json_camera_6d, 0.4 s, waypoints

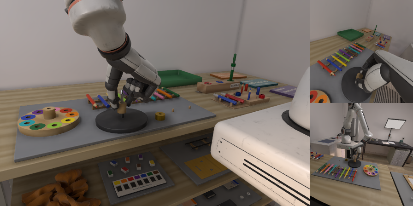R -91 -2 580, -30 76 58, 72 -21 66, 8, tips 23 46 176, 22 88 178, 9 64 89, -14 61 79, -31 59 72. Base. Camera 273, 4 -94 -35
{"arm": {"position": [-0.091, -0.002, 0.580], "rotation": [-0.621, -0.615, 0.485, 0.722, -0.210, 0.659], "gripper": 0.008, "thumb": [0.023, 0.046, 0.176], "index": [0.022, 0.088, 0.178], "middle": [0.009, 0.064, 0.089], "ring": [-0.014, 0.061, 0.079], "little": [-0.031, 0.059, 0.072]}, "base": [0.000, 0.000, 0.000]}

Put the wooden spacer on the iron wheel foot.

{"arm": {"position": [-0.092, 0.012, 0.586], "rotation": [-0.622, -0.617, 0.482, 0.722, -0.214, 0.658], "gripper": 0.000, "thumb": [0.024, 0.058, 0.173], "index": [0.023, 0.077, 0.175], "middle": [0.009, 0.063, 0.089], "ring": [-0.014, 0.061, 0.079], "little": [-0.030, 0.059, 0.072]}, "base": [0.000, 0.000, 0.000]}
